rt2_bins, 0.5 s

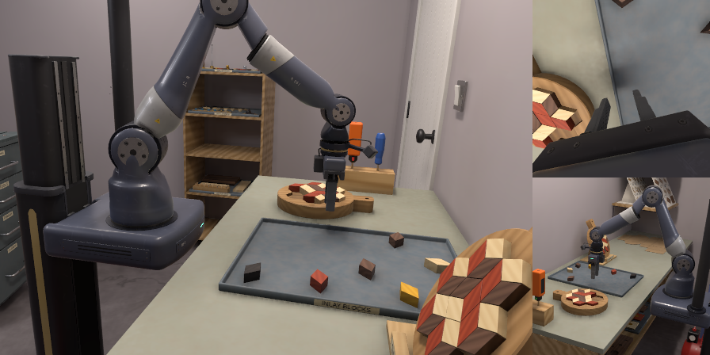R 494 118 82, -1 1 -100, 11 -99 -1, 44. Base. Camera 514 -855 404, -17 95 -27, 98 19 4

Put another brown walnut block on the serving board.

0 159 58 128 128 128 57 154 128 128 128
